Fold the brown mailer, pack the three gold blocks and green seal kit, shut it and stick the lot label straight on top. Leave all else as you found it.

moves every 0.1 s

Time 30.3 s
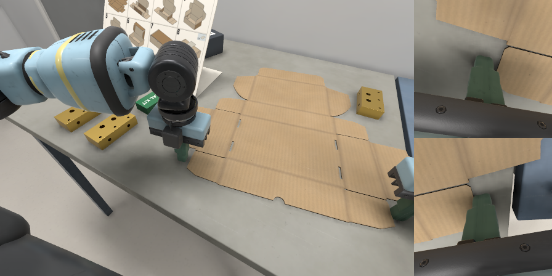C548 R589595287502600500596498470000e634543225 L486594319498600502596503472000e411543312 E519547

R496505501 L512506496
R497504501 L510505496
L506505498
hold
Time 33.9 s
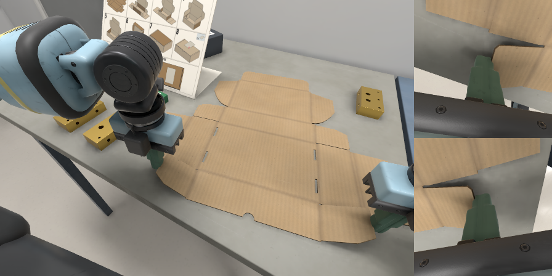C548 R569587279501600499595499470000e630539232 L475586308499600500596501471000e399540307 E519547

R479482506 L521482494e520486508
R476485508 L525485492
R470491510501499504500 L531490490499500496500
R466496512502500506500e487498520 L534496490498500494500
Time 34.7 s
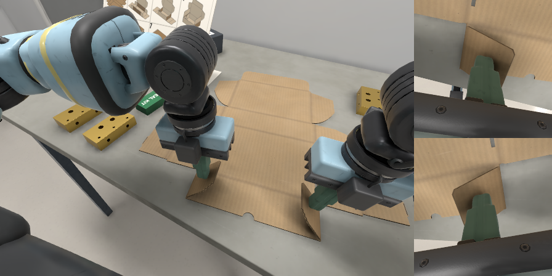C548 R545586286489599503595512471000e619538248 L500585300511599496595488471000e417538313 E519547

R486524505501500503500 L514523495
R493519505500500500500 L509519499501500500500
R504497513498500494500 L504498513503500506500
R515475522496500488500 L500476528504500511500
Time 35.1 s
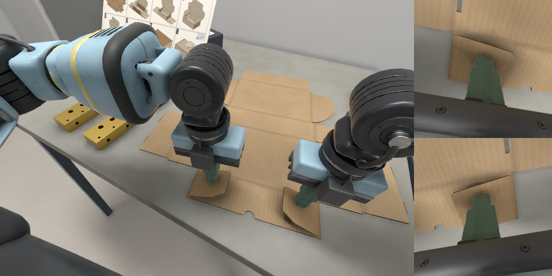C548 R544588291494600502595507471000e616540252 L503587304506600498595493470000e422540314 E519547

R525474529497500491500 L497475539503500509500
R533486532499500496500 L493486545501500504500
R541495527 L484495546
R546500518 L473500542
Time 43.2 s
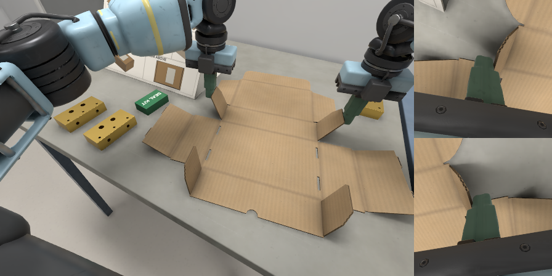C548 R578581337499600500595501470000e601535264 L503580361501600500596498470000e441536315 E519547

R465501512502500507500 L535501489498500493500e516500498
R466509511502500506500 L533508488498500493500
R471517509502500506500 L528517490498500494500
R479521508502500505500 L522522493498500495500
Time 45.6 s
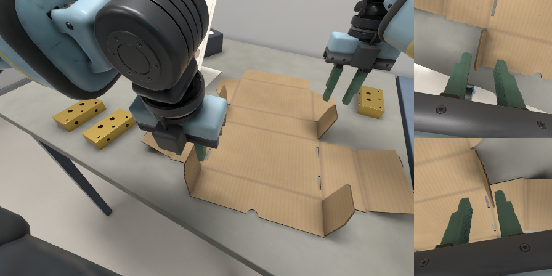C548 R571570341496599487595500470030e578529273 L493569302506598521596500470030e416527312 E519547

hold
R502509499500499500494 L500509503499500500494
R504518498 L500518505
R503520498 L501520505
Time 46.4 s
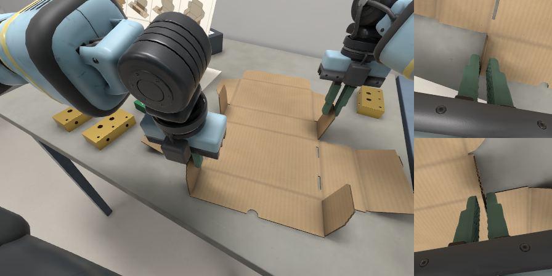C548 R571579340496599487596500471010e584534271 L494578304506598520596500471010e417532312 E519547

R499497495510500496497 L503497505490500503497e504498501
R499497493513500496500 L503496507487500504500
R498497492514500496497 L503497507486500505497
R497497491515500495500e532495479 L502498509485500505500
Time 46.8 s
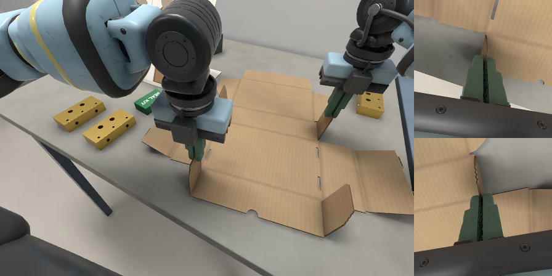C548 R570578338502600505596500471002e599533264 L495577307501600501596500471002e419533313 E519547

R497498490516500494500 L502498510484500506500
R498499490516500495500 L503499510484500506500
R499500490516500495500 L503500509484499506500e516504503
R498501491516500494504e519499482 L503500509484499506504e517499502
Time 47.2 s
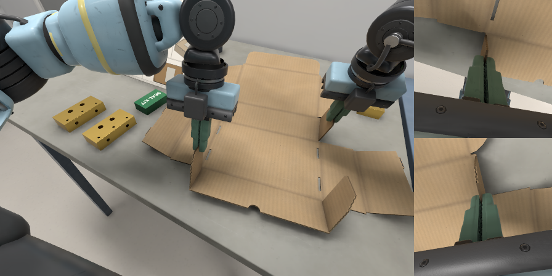C548 R569576333509595530595501470002e611532255 L497575311493597477596499470002e425534314 E519547

R498502491516500493500e516499485 L502501510484499506500e517496501
R498504491516499494500 L503503510484500506500e518493500
R497506490516499494500 L503505510484499506500e522498501
R497508489511499496500 L504507511489499504500e518496500
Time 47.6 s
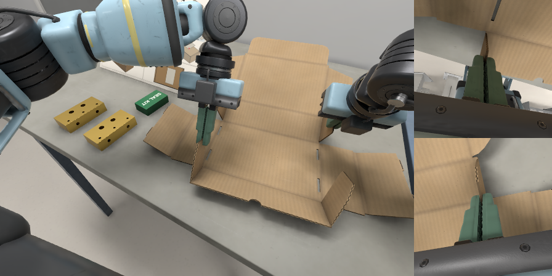C548 R568577329516583553595501470002e618533249 L498577316486587453595499470002e434534315 E519547

R496512487501499499500 L504510514501499500500e508491500
R495516485491499502500 L505515517513499497500
R494520484487499503504 L505518517518499496504
R495522485486499503500 L505519517518499495500
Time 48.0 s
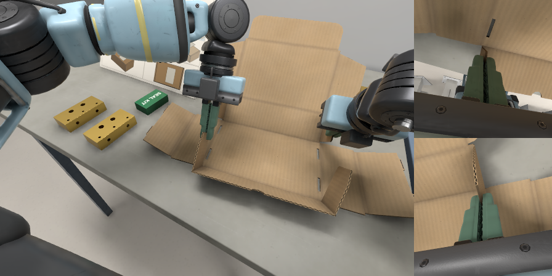C548 R566579324515584552595501470003e619534248 L500579322488591461595499470003e435530315 E519547

R496524486486499503500 L504520515518499495500
R497524488486499503500 L503520514518499495500
R497524490486500503500 L503520513518499495500
R498521493488499502500 L503519511515499496500
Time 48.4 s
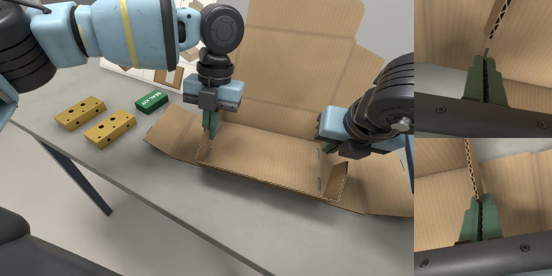C548 R564585318511591539595501470003e619536249 L501584327496598483596499471003e430530315 E519547

R500516497492499501500 L502515506510501498500
R501511500
L499506500
L499505499501500500500
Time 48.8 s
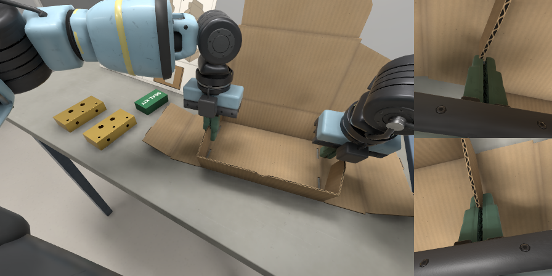C548 R564587317510593535596501471003e619537249 L502587329498600491596499471002e429530315 E519547

hold
L499504499501500500540
L499501499501500501540
L500496500501505500540
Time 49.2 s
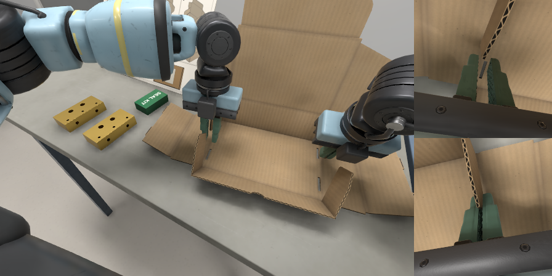C548 R564587316510593535596501471003e619537249 L501587328497600491596500471021e429530314 E519547

L501488500501519499540
L500485499501530498540
L499484499501534498540
L499484499501534498540
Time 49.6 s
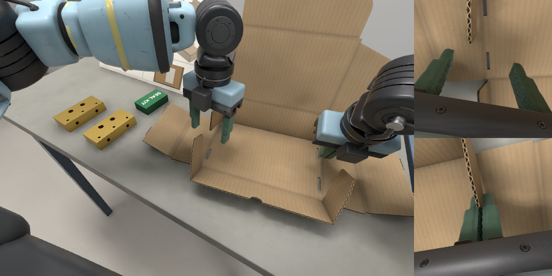C548 R564588316510593535596501471002e619537249 L501581327497600494578499437078e428529314 E519547

L499485498500534498532
L499485498500534498500e499495499
L499485499501534498500e497492498
L499485498501534498500
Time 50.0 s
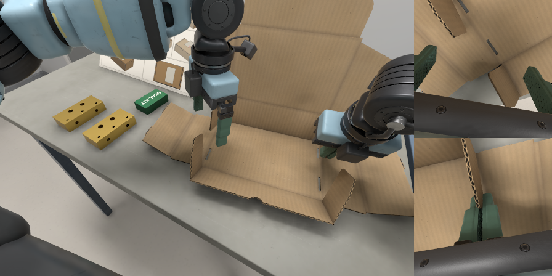C548 R564587316510593535596501471003e619537249 L500574326498600497535498406110e427526314 E519547

L499486497501534498500
L498488495500533498500
L497490492500533499500
L498492491501529499500e495498499
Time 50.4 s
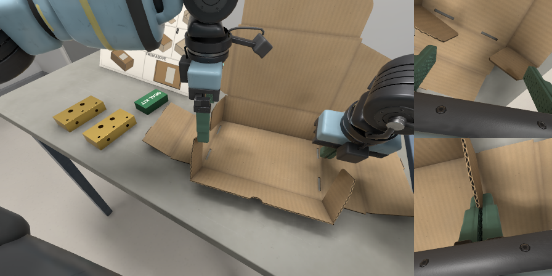C548 R564587316510593535596501471002e619537249 L499568323499600500484499401110e425526313 E519547

L499496495500516499500e497497499
hold
hold
hold
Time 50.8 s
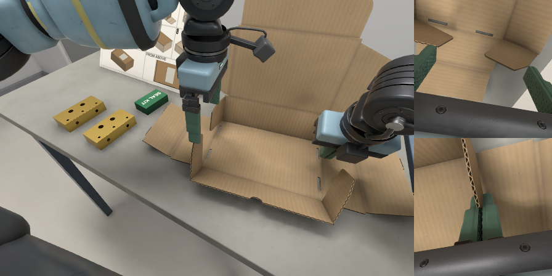C548 R564588316510593535596501471002e619537249 L499567322500600500470500404110e424525313 E519547

hold
hold
L501501502
hold
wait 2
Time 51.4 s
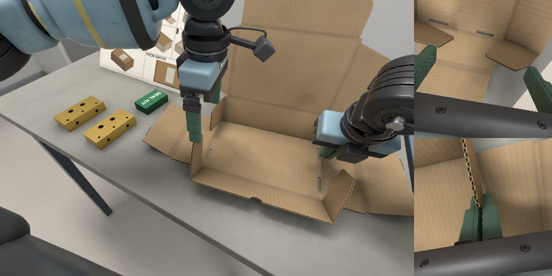C548 R564588316510593535596501471002e619537249 L499567322500600500471500404110e424525313 E519547

R502506501497500500490 L500510503500501500500
L499517505500502500500
L501513511
L505506516500500500496
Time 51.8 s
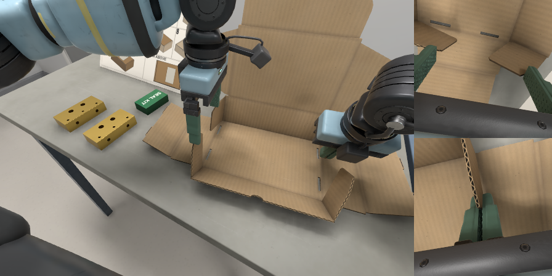C548 R564588317510593535596501471002e619537249 L499571325500600499469499405110e424528314 E519547

L507507518
L507508518501500500478
L505510514
R502505501498501499524 L504510509502500499470
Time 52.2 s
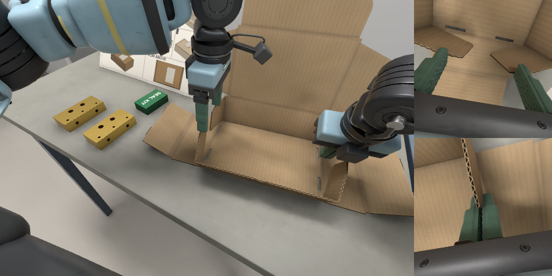C548 R564588316509593535596501471002e619537249 L501572331499600498469498405084e428529314 E519547

R502503501 L502511504
R500496502498500500500 L501513502501500500473
R500495501 L500515501e499502500
R500495500 L500515500500500500482e497503500
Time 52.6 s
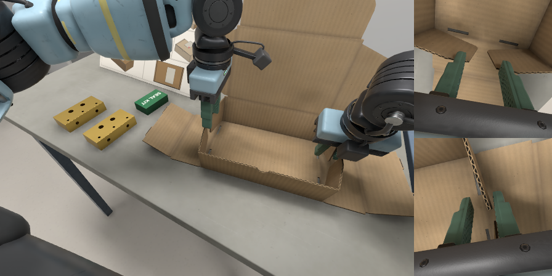C548 R564587317510594533596500471026e618537249 L502576332500600500469500405036e428530314 E519547

R498479497497501501500 L500517500
R499462492494501503474 L500515500
R511463487492501505500 L500515500
R527477483492500507500
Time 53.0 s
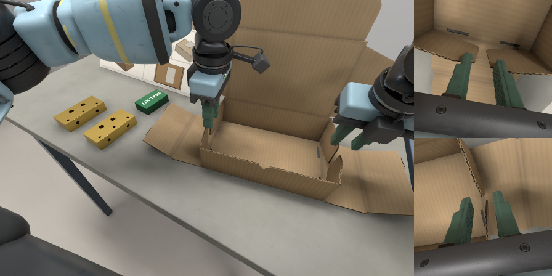C548 R568573312505597524595502469026e619531248 L502577332500600501469501405028e428530315 E519547

R542492480492499509500
R549504479493499510500e528509460
R551511481493499511500e525511459
R550516482493499511500e520512462
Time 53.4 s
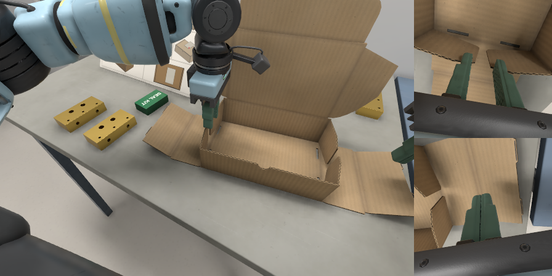C548 R589575303490598514594514470000e630534232 L502577332500600501469501405027e427530315 E519547

R548523484493499511500e515515468
R542527487495499510500e511518474
R523534494498500509500e507518482
R504536500500500508500
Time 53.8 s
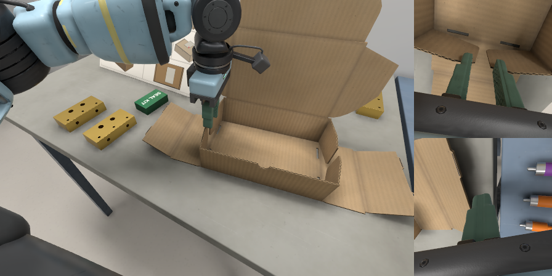C548 R602588298475596508592527470000e636541220 L502577332500600501469501405028e427530315 E519547

R497523503 L500514500499500500500
R499508502501500501500
hold
hold
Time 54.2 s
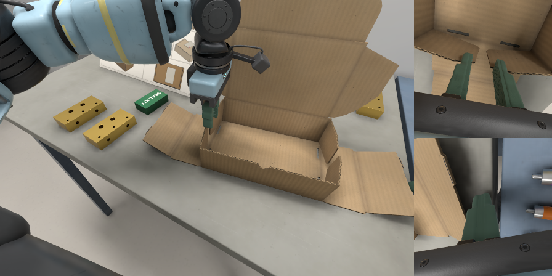C548 R602592299472596509591529470000e636544219 L502577332500600501469501405028e427530315 E519547

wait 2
R500501503
hold
R501501503
R501501502
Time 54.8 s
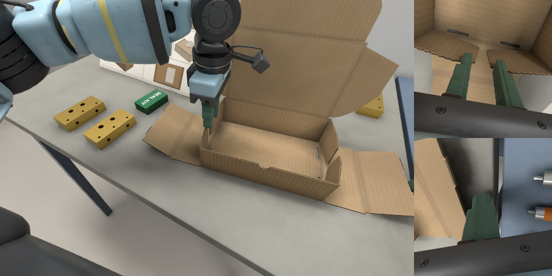C548 R602592299473596509591529470000e636544220 L502577332500600501469501405028e427530315 E519547

hold
hold
R494502505502500507500
R487503509504499513500
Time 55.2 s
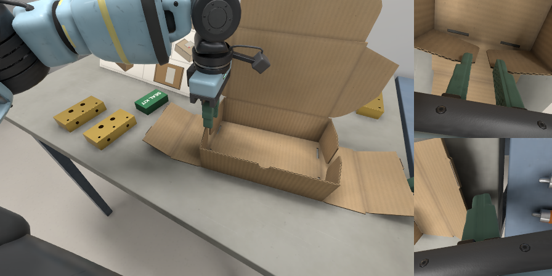C548 R600592300466593511589536471000e636545219 L502577332500600501469501405028e427530315 E519547

R485498509504499514500
R484491508504500512500
R481484508504500512500
R478480508504500512522
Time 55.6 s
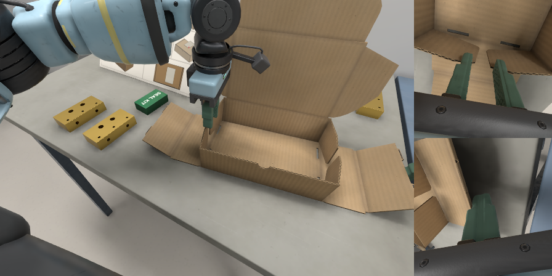C548 R592586303449584517580554474000e636547219 L502577332500600501469501405028e427530315 E519547

R479480508504500513500
R480482508504500513540
R476483509504500513528e499501503
R471485511504499513536
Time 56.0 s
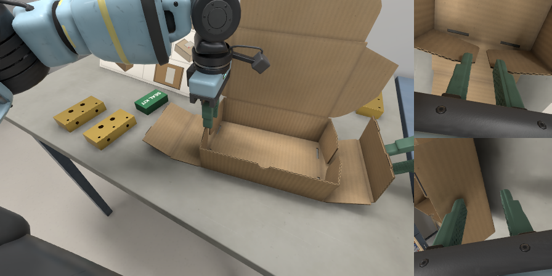C548 R582578306434572521568570478050e636548220 L502577332500600501469501405028e427530315 E519547

R466489513504499512500
R462493514503500510517
R457495516501500503500
R455497517499500494500e488490530
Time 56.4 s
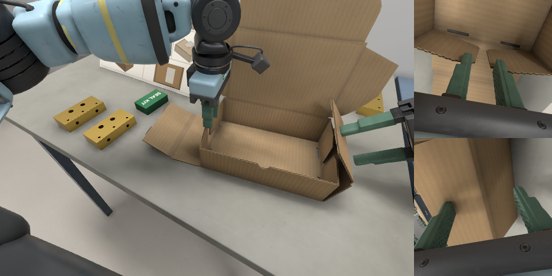C548 R565574312427565523561576480074e633550226 L502577332500600501469501405028e427530315 E519547

R468502512499503488500
R485507507500505484489
R496512504501506483500
R500515504502506482483
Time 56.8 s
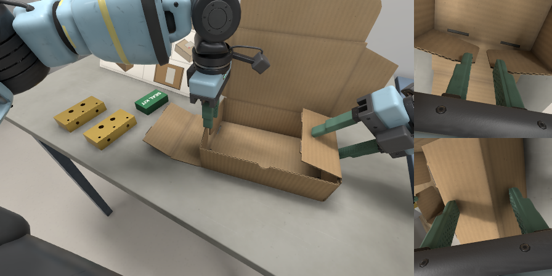C548 R558577314446579529576560476058e629544234 L502577333500600501469501405028e427530315 E519547

R503517504502506482500
R502517505503505482489
R504518506503505482500
R502518507503504482490
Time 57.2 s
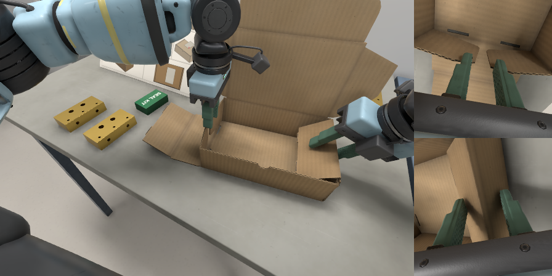C548 R560583315473589536588538472038e627539238 L502577333500600501469501405028e427531315 E519547

R504518507504504482500
R502518507505503483490e490493514
R503516506504502483500e488491515
R503517506503502483490
